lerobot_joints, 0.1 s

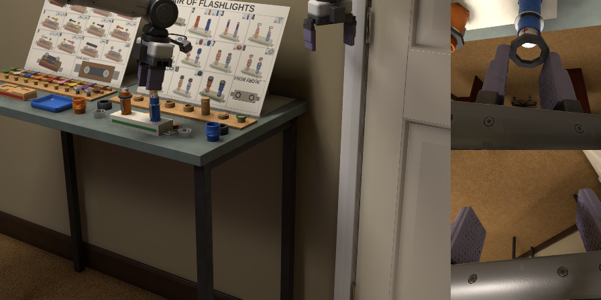R joints -48 3 0 132 0 -84 0, 103 -250 207, 0 -3 -100, 4 -100 3, 94. L joints 21 38 -91 108 24 -83 8, 189 183 124, -6 20 -98, -96 -27 1, 32. Torso joints 761. Base. Camera -1505 541 609, 89 -29 -36, -31 -95 -1
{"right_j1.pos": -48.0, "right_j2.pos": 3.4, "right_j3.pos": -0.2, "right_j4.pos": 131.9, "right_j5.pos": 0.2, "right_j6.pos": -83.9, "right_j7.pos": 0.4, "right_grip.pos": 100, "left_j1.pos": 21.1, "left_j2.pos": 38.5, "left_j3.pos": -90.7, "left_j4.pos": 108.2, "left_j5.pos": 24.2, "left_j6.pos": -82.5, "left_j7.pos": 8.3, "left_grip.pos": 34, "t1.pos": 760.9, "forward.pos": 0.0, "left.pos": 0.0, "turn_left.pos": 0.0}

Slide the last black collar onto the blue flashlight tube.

{"right_j1.pos": -48.0, "right_j2.pos": 3.4, "right_j3.pos": -0.1, "right_j4.pos": 131.9, "right_j5.pos": 0.2, "right_j6.pos": -83.9, "right_j7.pos": 0.3, "right_grip.pos": 100, "left_j1.pos": 20.9, "left_j2.pos": 38.2, "left_j3.pos": -90.7, "left_j4.pos": 107.2, "left_j5.pos": 24.0, "left_j6.pos": -81.8, "left_j7.pos": 8.2, "left_grip.pos": 0, "t1.pos": 760.9, "forward.pos": -0.1, "left.pos": -0.1, "turn_left.pos": 0.0}
